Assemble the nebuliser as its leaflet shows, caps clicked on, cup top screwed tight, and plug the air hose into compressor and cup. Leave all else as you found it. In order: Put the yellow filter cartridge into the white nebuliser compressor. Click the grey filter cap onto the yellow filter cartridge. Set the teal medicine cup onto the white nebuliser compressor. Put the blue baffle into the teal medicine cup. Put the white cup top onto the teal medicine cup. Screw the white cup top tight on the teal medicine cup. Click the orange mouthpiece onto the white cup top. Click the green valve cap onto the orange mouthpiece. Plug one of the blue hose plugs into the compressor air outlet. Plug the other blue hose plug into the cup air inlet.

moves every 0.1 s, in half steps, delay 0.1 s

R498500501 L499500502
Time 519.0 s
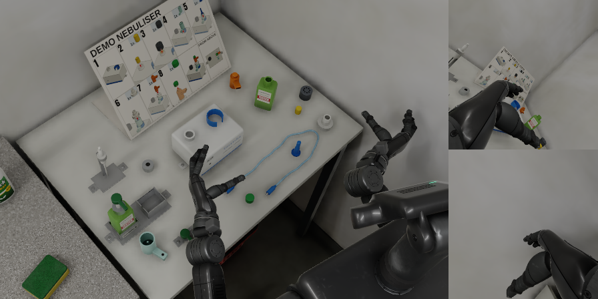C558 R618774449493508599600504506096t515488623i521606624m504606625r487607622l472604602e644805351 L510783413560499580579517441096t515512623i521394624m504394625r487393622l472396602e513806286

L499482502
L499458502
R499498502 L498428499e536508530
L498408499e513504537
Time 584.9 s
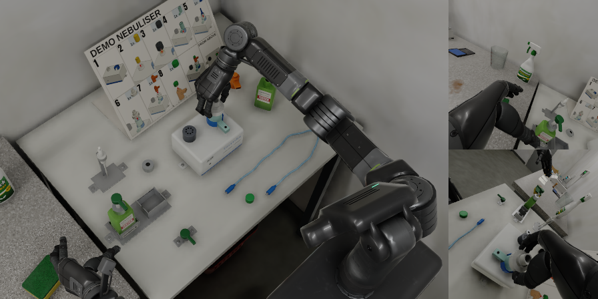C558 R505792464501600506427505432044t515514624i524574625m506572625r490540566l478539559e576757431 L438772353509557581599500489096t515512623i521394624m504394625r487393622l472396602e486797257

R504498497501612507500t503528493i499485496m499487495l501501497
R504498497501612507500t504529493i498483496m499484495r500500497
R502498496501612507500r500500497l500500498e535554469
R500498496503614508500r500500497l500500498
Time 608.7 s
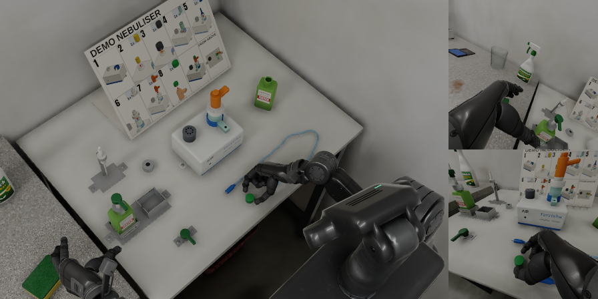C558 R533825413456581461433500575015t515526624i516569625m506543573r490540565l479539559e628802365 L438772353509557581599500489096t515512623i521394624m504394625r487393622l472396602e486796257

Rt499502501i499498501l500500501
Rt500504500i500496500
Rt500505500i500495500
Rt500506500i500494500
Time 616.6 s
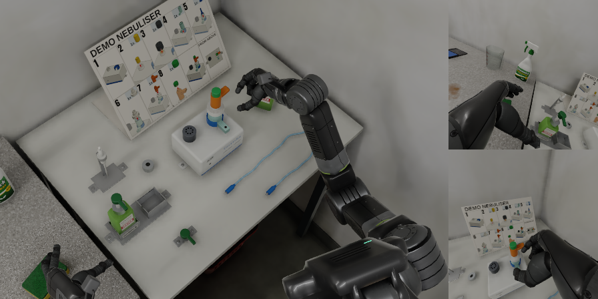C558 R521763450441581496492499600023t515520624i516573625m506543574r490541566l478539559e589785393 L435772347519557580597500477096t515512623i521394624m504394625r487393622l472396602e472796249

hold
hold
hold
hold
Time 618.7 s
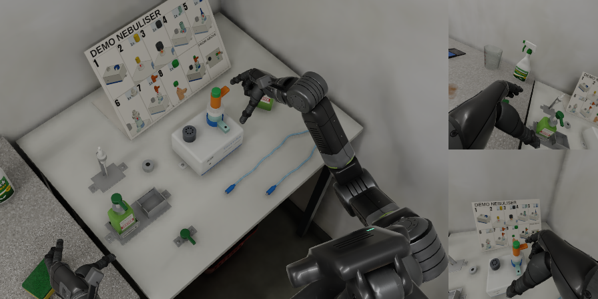C558 R519764448446584492476494597071t515488623i515605624m506543574r490541566l478539559e594783396 L436772350518557580597500477096t515512623i521394624m504394625r487393622l472396602e473796249

R488532416509438482500e589460526
R500542410502440484500e588456521
R511548416497448486500e582458515
R519544430494460489500e565464508
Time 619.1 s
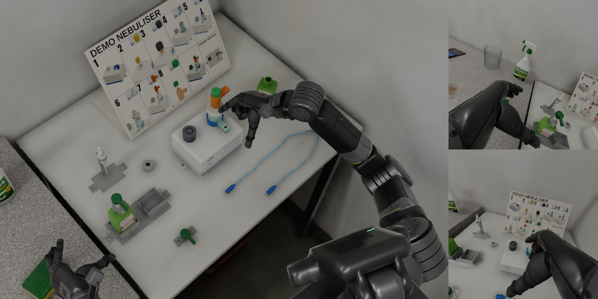C558 R518771431463590478439494579071t515488623i515605624m506543574r490541566l478539559e610775401 L436772350518557580597500477096t515512623i521394624m504394625r487393622l472396602e472796249

R517530451493472491500e545472505
R510514474e523484502
hold
hold
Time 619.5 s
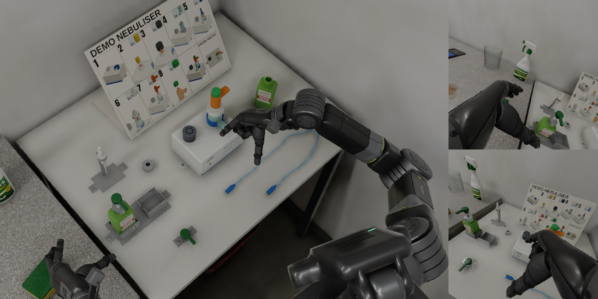C558 R521777422472591470427500568071t515488623i515605624m506543574r490541566l478539559e620770403 L436772350518557580597500477096t515512623i521394624m504394625r487393622l472396602e472796249

hold
hold
R501520498t500508501i500497501
R499544497497498501500t500513501i500492501
R499568497t500514500i500489502
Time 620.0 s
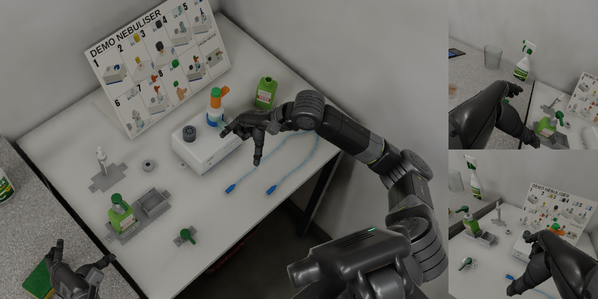C558 R521779422472591469427500568066t515492624i515604624m506543574r490541566l478539559e620770402 L436772350518557580597500477096t515512623i521394624m504394625r487393622l472396602e473796249

R497576497500500500500t500512495i500488500
R497582497t500512488i500488492
R497584497t501512484i500489489
R497584497t501509487i501489483
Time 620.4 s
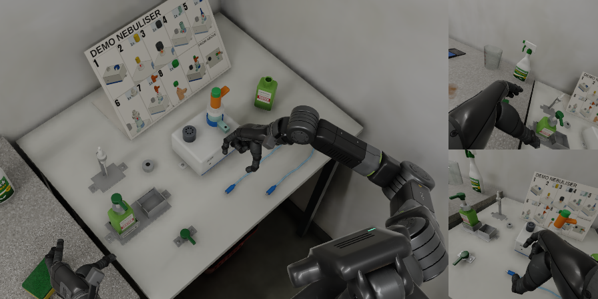C558 R520795422472591469426500567039t515510616i515586621m506543574r490541566l478539559e623775397 L436772350518557580597500477096t515512623i521394624m504394625r487393622l472396602e473796249

R497582497t501511493i501490489
R500582496t500510498i501490494
R500580496t500505499i501490499
R499564497i501495500
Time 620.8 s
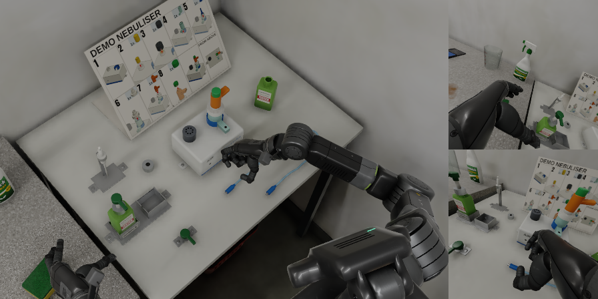C558 R520812421472591468426500567020t517523607i516573608m506543574r490541566l478539559e624781392 L436772350518557580597500477096t515512623i521394624m504394625r487393622l472396602e473796249

R498546499i500496500
R498524499
Rt501503500i500499500
Rt500501500i500498499
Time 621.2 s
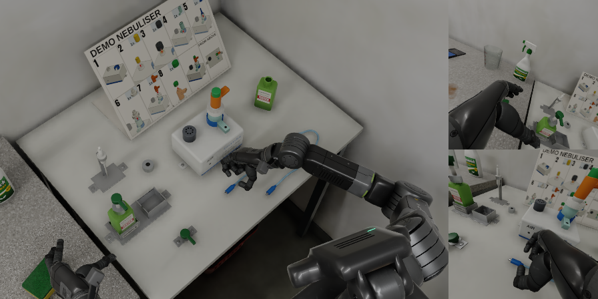C558 R520820421472591469426500567017t516523606i517568608m506543574r490541566l478539559e623784389 L436772350518557580597500477096t515512623i521394624m504394625r487393622l472396602e472796249

Rt501507498i502492497m500500498r500500498l501500499
Rt500501500i500499500m500501500r500500501l501500500
R500506500t501505499i501496499m500500498r500500499l500500499
R496524499500502500500t500498501i499503501m500500501r500500501l500500501
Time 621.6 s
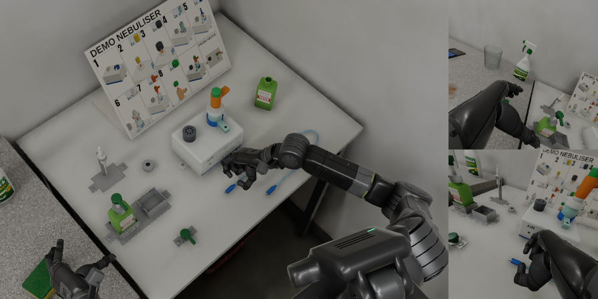C558 R520820421472591469426500568011t517527606i518564607m506544574r490541565l479539559e623784389 L436772350518557580597500477096t515512623i521394624m504394625r487393622l472396602e472796249

R493538495t500500501i499502501
R494540493i499503501
R494536493t500504500i500496500
R495532492t500505500
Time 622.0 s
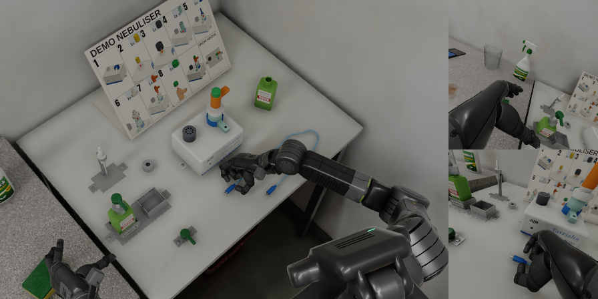C558 R519827420471591469427500568012t517528607i517566608m506543574r490541566l479539560e622786387 L436772350518557580597500477096t515512623i521394624m504394625r487393622l472396602e473796249

R496522494
R497510497t500503500i500495500
hold
Rt500502500i501495500
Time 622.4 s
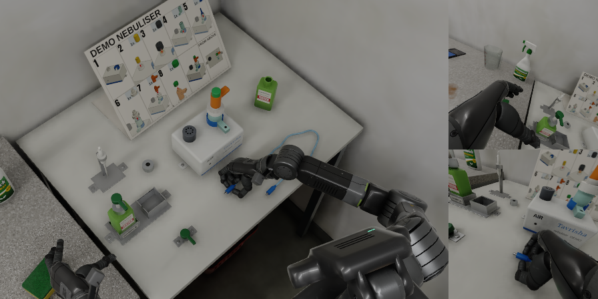C558 R518831419471591469427500568004t518533606i518560608m506543574r490541566l479539560e621788385 L436772350518557580597500477096t515512623i521394624m504394625r487393622l472396602e473796249

Ri500500501
Rt501507496i502492495m500500499r500500499l500500499
Rt502516490i503484489m500500497r500500497l500500497
Rt503522486i505479484
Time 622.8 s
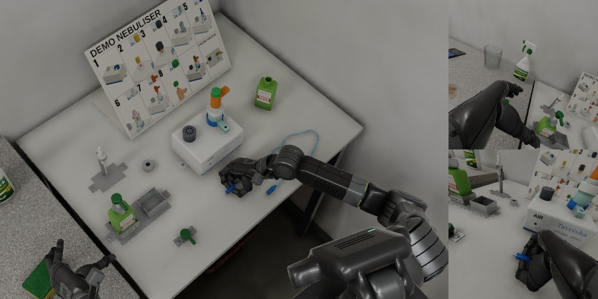C558 R518831419471591469427500568001t518535605i519557607m506543574r490541565l479539559e621788385 L436772350518557580597500477096t515512623i521394624m504394625r487393622l472396602e473796249

R500486500t502518490i503483489m500500497r500500497l501501497
R500464500t502515492i503485491m500500497r500500497l501501498
R499448502498506499500t501510495i502488494m500500497l501501498
R497446501496514499500i502489495m500500497r500500497l500500498
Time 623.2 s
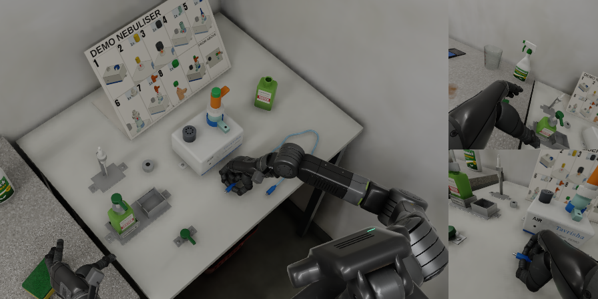C558 R518827419471591469427500568000t518535605i519557607m506544570r490541561l479540555e621787386 L436772350518557580597500477096t515512623i521394624m504394625r487393622l472396602e473796249

R497460501491526495500i501489494m500500497l500500498
R497474503484538492500m500500497r500501497l500500498
R495488502481546488500t502513493i502487492m500500497l500501498
R495496502481550488500t501510495i502490494m500500497r499501498l500501498
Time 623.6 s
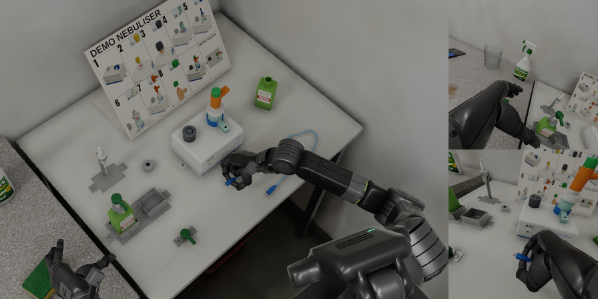C558 R517820420469589468443509581000t518535606i519556607m506544566r490541558l479540553e620788386 L436772350518557580597500477096t515512623i521394624m504394625r487393622l472396602e473796249

R493498502481552488500t501512494i502489493m500501498r499501498
R495500502479552492500t502511494m500501498l500501499
R495498502479550494500t502513493i502487492m500501499r500501499
R497500503478550496500t502512493m500501499r500501499
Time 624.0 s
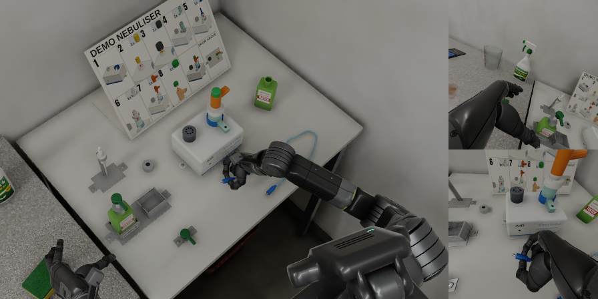C558 R516820420463587468476524594001t518535606i520556608m506545563r490542556l478542551e612792383 L436772350518557580597500477096t515512623i521394624m504394625r487393622l472396602e473796249

R497498503479550498500t502512494i500488493
R497500501478550500500t502511494i500489493
R497500501478552500500i499489494
R497500501478550502500
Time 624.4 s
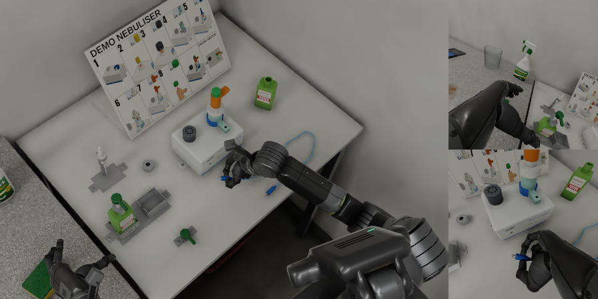C558 R515820421453583470509539592001t517535606i523556607m506545562r490543556l478542551e604795380 L436772350518557580597500477096t515512623i521394624m504394625r487393622l472396602e473796249

R497498503479550505500t503512494i499488493
R497500501479550509500t503511494i500490494
R496502500481552510500e471512476
R495502502481552510500
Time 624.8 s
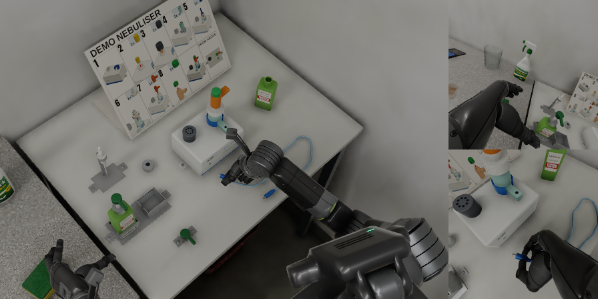C558 R513820421440576477537553576001t518535606i519556607m506545562r490543556l478542551e597798375 L436772350518557580597500477096t515512623i521394624m504394625r487393622l472396602e473796249

R492502505481548510500e472506485
R487504512486538509500e479500498
R481506521491526507500e484492513
R475508527e482486525
